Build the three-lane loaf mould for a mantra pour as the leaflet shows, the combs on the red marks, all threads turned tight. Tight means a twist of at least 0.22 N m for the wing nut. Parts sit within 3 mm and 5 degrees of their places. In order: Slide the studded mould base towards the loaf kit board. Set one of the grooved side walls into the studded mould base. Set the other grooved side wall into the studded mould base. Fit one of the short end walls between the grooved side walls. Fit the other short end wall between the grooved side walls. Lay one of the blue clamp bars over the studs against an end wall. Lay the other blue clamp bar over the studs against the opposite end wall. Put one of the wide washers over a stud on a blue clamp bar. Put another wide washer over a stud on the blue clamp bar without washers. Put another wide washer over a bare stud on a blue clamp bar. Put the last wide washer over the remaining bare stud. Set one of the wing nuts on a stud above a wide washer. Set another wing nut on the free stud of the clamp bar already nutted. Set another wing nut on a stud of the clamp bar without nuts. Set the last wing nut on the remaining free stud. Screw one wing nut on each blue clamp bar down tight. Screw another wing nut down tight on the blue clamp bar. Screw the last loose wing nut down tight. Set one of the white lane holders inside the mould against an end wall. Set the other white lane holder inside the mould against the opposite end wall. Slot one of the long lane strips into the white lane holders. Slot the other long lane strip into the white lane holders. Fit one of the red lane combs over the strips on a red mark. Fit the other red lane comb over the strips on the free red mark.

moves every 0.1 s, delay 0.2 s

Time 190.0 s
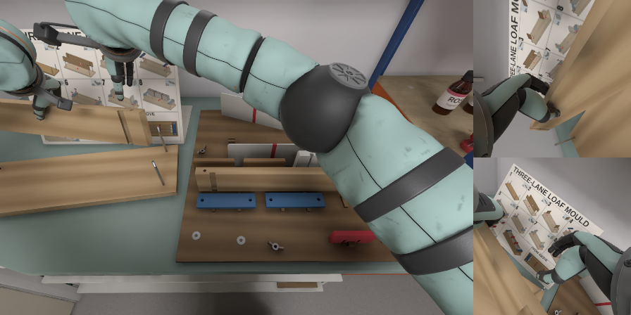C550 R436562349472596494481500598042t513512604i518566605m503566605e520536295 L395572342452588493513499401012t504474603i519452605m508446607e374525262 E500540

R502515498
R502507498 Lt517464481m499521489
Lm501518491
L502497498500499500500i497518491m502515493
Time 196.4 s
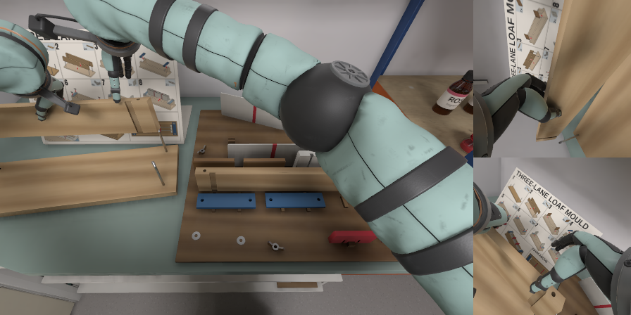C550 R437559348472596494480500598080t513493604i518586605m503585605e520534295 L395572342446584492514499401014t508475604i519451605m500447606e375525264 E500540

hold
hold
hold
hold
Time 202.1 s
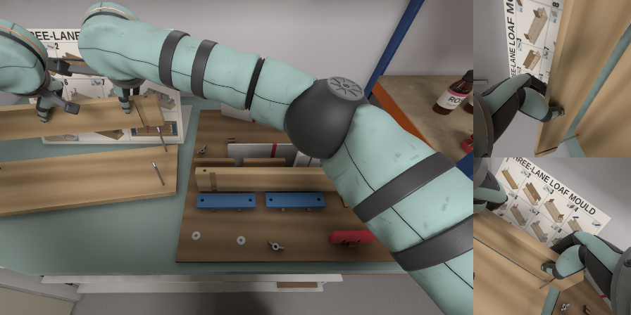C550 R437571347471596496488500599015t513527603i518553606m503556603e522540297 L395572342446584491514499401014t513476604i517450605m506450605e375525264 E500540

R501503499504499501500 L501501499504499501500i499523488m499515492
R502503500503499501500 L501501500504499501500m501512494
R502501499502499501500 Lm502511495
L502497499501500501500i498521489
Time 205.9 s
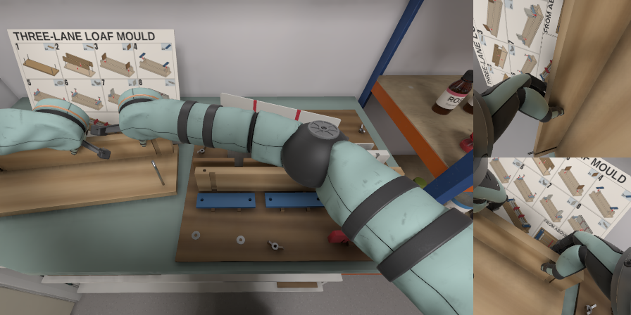C550 R436598348470595502486493599015t513527604i518553606m503556602e524555298 L394598342445584496515505401014t513476604i519450605m502449606e375535269 E500540

hold
Rt504528487i499472486 L501499499t504467484i498519491m502512494
Rt502512496i499487496 Lt501485496i499508497m501505498
Rt500499500i500501500m500501500 Lt500501500i501500500m499500500
Rt500499500 Li501499500m499499500
Rt500499500i500502500m500502500 Lt500501500i500498500m500498500
Rt500498500i500502500m500503501 Lt501501500i500498500m500498500
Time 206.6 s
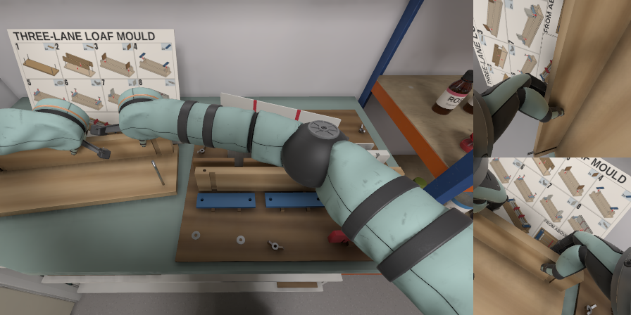C550 R436598348470595502486493599017t513525604i517554606m503556602e524555298 L394599342445584496515505401017t512478605i519449605m502448606e375535269 E500540

Rt500495500i500504500m500505501 Lt501503500i500496500m500495500
Rt500489500i500510499m500510502 Lt501508499i500490500m500491499
Rt500491500i500508499 Li499490500m501490500
R502498498t500495500i500505499m500505502 Lt500505500
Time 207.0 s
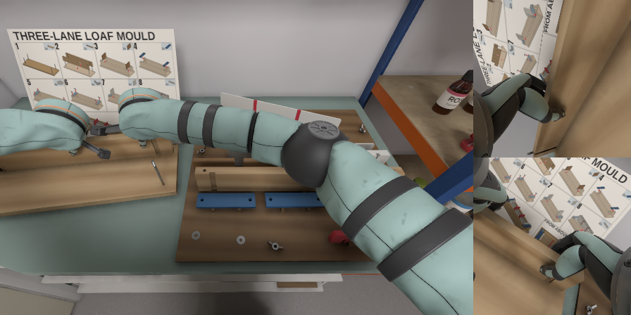C550 R436598348470595502486494599024t513522604i517558606m503560603e524556298 L394599342446584496515505401022t513480605i519446605m502445606e375535269 E500540

R502498498501500500500m500501501 Lt500501500m501497500
Rm500498501
R501497499m500497500 L501497499
R501489499 L501489499
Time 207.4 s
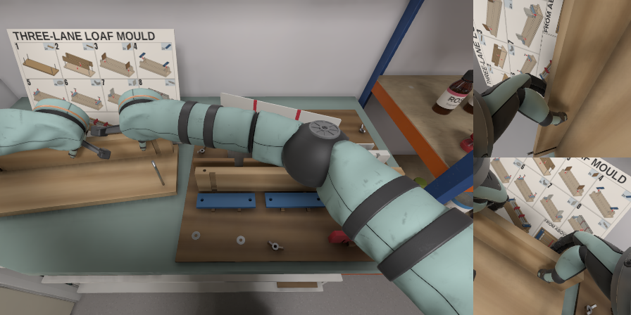C550 R436598347470595503486493599038t513515604i517564605m503567605e524556298 L394599342445584496515505401037t513486604i518437605m503436605e375535269 E500540

R502478498m500498500 L501479498t500498500i500502500m501502500
R508466498500501499500 L508470497500505500500t500496500m501501500
R517457499 L518466495500512500500t501485498i500509499m500505499
R534461500499502498500 L531475493499521500500t500497500i500503500m500503500
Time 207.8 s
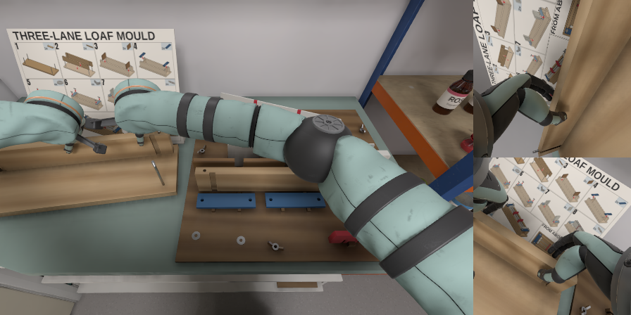C550 R438590347471596503487493599036t513515604i517564605m503564605e526551299 L396591342446584498512505401034t513484604i518438605m504438605e374532266 E500540

R550472501499503497500e542485513 L543489491499529500500t500490498i500507498m500505499
R559482502499504496500e548487511 L548497490499533500500t499504501i500498500m500500501
R563487502499505495500 L549499490499534499500m500499500
R563488502499505495500 L548499489499534499500
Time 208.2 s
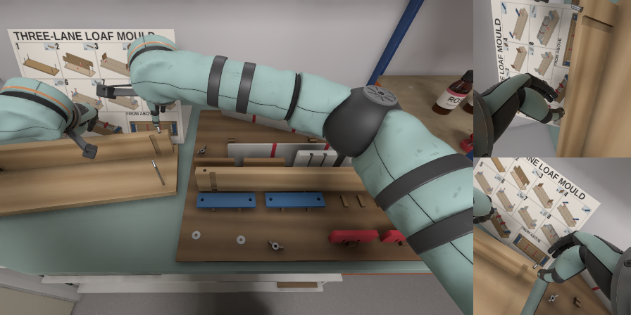C550 R457577348474597504491494599036t513515604i517564605m503563605e543544304 L412585339449584518472504404020t513475603i518444604m504442605e373530263 E500540

R562488502499504495500 L548499489498535499500
R562488502498504495500 L548499490498535499500
R563489502498505495500 L548499490499535499500t500501500e506499509
R563489502498505495500 L548500490499535499500
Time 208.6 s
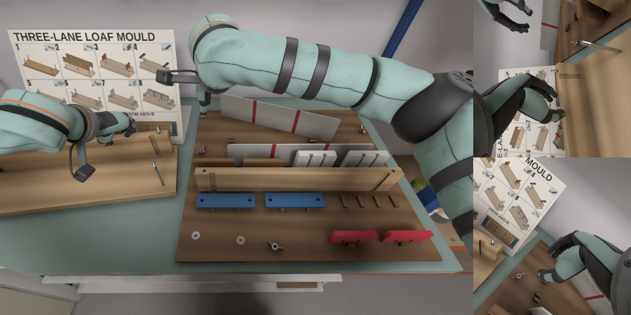C550 R480573350480598504496495600036t513515604i517564605m503563605e560542305 L431585336462585537432502427027t512480604i518441605m503440605e372530262 E500540

R563489502498505495500 L549499491498534499500
R563488502498505495500 L548499492498534499500
R563489502498504495500 L548499491499535499500
R563489502498504496500 L548499491499535500500
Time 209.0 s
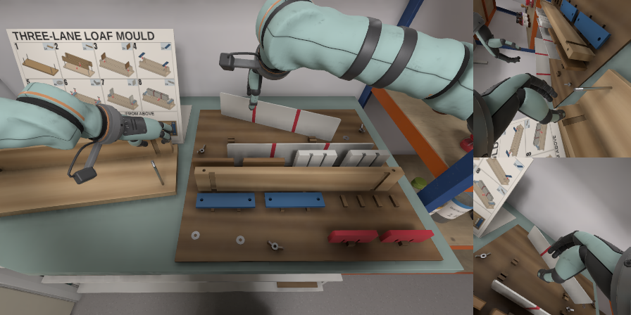C550 R508568351487599504503497600036t513515604i517564605m503563605e580538300 L452585333486586549405501470028t512481604i518441605m503440605e375529267 E500540

R562488502499505496500 L548499492499534501500
R562489502499505495500 L548499493499534500500
R561489502498505495500 L547499493499535500500
R555489502498504496500 L547499492499535500500
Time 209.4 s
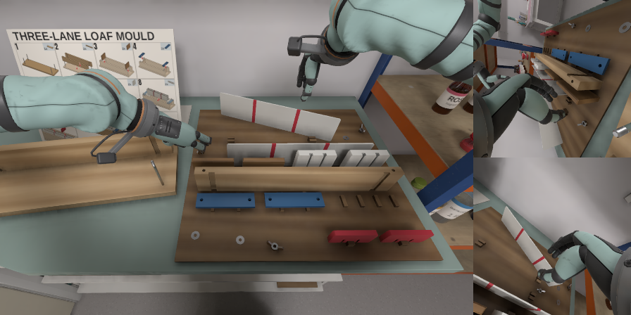C550 R535563352493600502510498600036t513515604i517564605m503563605e597535291 L474585330511587549402500522028t512481604i518441605m503440605e383530279 E500540

R548490501499504496500 L548499492499534500500
R537492500499503497500 L547498492500534501500e551517531
R525494500499502498500 L547498492500534501500e558513527
R513496499 L548498493500534501500e565519523
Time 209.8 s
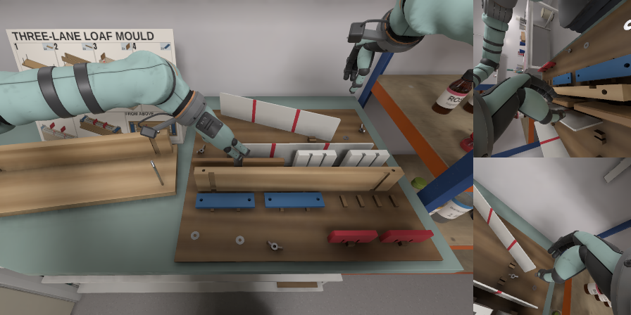C550 R560559353499600500516500599036t513515604i517564605m503563605e609532279 L498585326535588533432500573028t512481604i518441605m503440605e405542297 E500540

L547499493500534501500e572524517
L543499494500531501500e573521508
L538499495500526501500e571512500
L528499495500520501500e558507495
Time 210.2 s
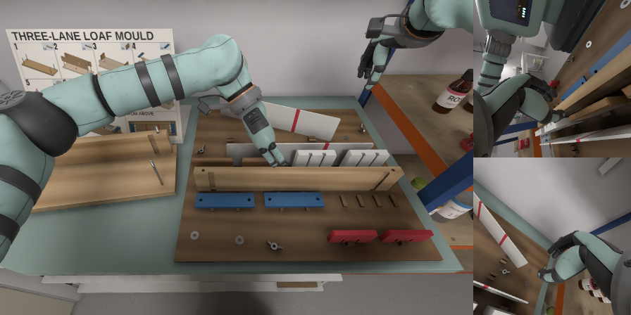C550 R563559353500600500517500599036t513515604i517564605m503563605e610532278 L519585323545589510477501597028t512481604i518441605m503440605e435550304 E500540

L518499495501514501500
R498498499 L508499497501507500500
L501498499
hold
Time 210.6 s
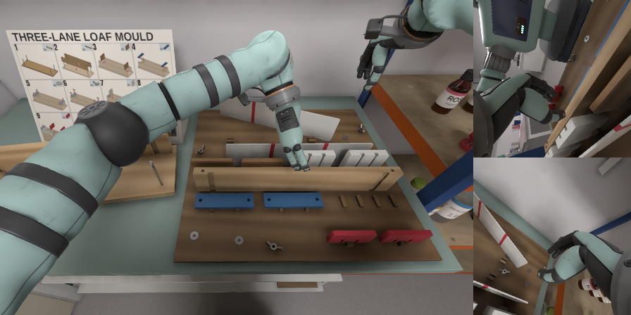C550 R563559353500600500517500599036t513515604i517564605m503563605e610532278 L529585321546589499499501600028t512481604i518441605m503440605e452552303 E500540

hold
hold
hold
hold
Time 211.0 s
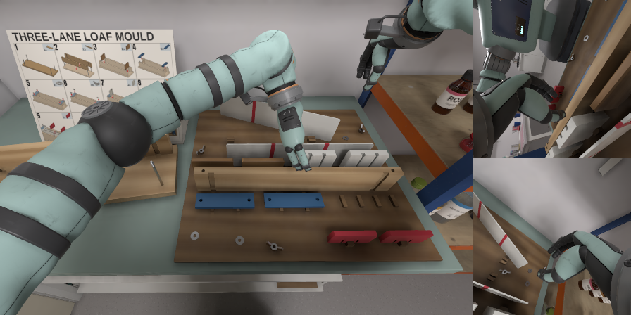C550 R563559353500600500517500599036t513515604i517564605m503563605e610532278 L529585321546589499500501600028t512481604i518441605m503440605e454551303 E500540

R498498499 L498499499
R497498499 L497499499
R497498499 L497499499
hold
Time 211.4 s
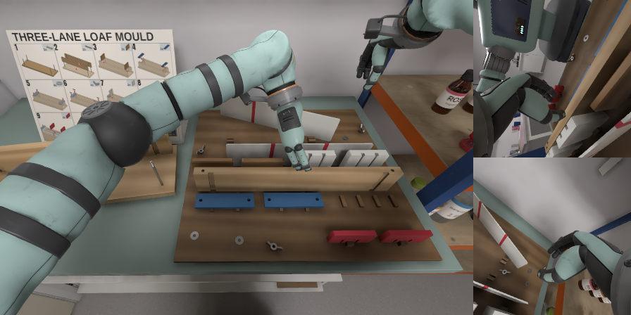C550 R563559354500600500517500599036t513515604i517564605m503563605e610532278 L529585322546589500499501600028t512481604i518441605m503440605e453551303 E500540

hold
hold
L499507498
L498516498501500501500
L498519499
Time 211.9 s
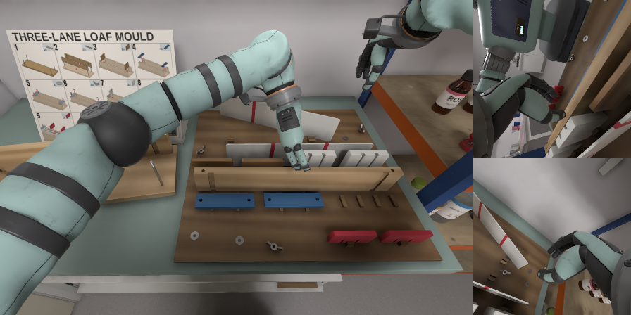C550 R563559354500600500517500599036t513515604i517564605m503563605e610532278 L529585322546589500499501600028t512481604i518441605m503440605e453551303 E500540

L499519499
L499518498
L499516498
L499515498
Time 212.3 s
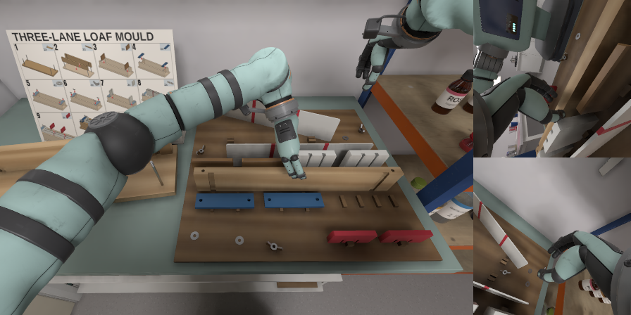C550 R563559354500600500517500599036t513515604i517564605m503563605e610532278 L528594322545589500499500600028t512481604i518441605m503440605e453556302 E500540

L498513498
L498507499
hold
hold
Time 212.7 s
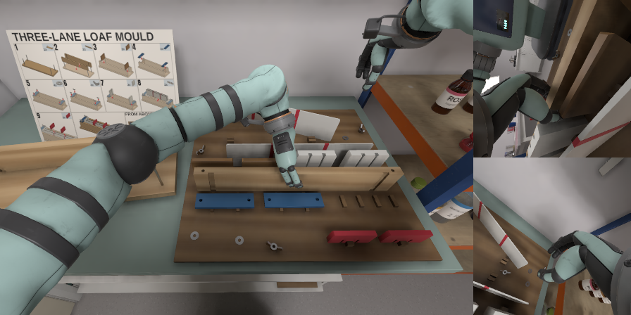C550 R563559354500600500517500599036t513515604i517564605m503563605e610532278 L528601322545589500499500600028t512481604i518441605m503440605e453561301 E500540

Lt500498500i500501500m500502500
Lt500495500i500504500m500504500
Lm500504500
Lt500496500i500504500m500504500
Lt500496500i500504500m500504500
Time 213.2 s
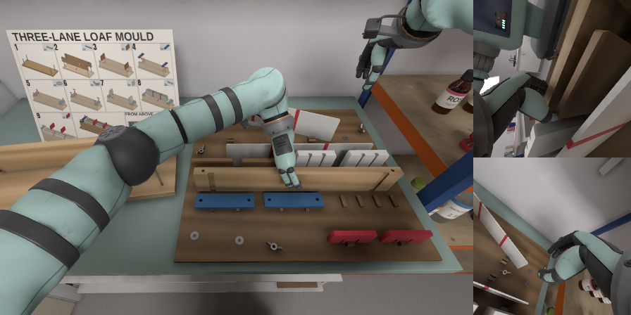C550 R563559354500600500517500599036t513515604i517564605m503563605e610532278 L528602322545589500499500600023t512478604i518443605m503442605e454561301 E500540

Lt500499500m500504500
Li500499500m500500501
Lt502486495i499508497m500504498
Lt503472488i499517493m500508496
Lt505463481i499524490m500513494
L499497498t505466482i499523490
L499493498t505466481m501513494
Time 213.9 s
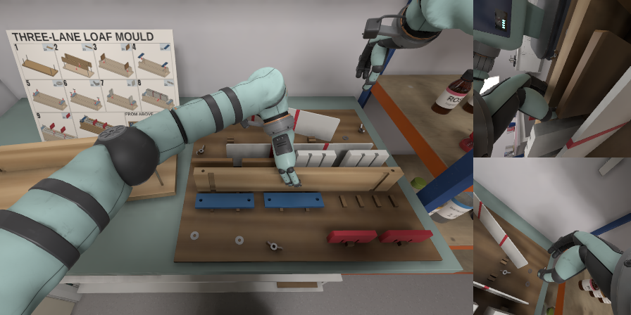C550 R563559354500600500517500599036t513515604i517564605m503563605e610532278 L528602322545589500499500600014t513473604i517447604m503446605e454561301 E500540

L499488498i499523489
L499485498
L498481498
L498472499
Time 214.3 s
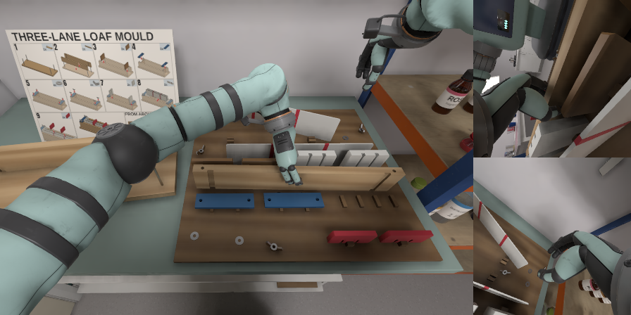C550 R563559353500600500517500599036t513515604i517564605m503563605e610532278 L529598321545589500499500600014t513473604i518447605m504446605e453559302 E500540

L498464499
L499459498
L499458498
L498465498e507488499
